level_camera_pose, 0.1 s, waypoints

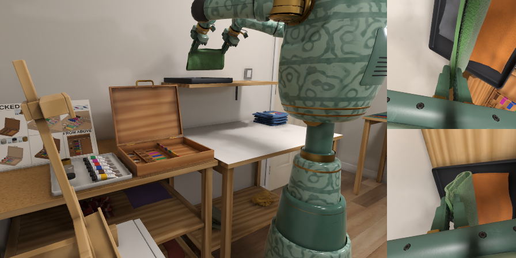R 181 -131 1512, -37 74 56, 41 67 -62, 8. L -3 -125 1389, -37 75 55, 41 66 -63, 8. Base. Camera 397, 0 23 97, 100 0 0
R545467628463574556541567438008 L499469597463575555541566437008 B500500500

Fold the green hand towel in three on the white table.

R546467627463574556540567438006 L500468596463575555541566437007 B424484489
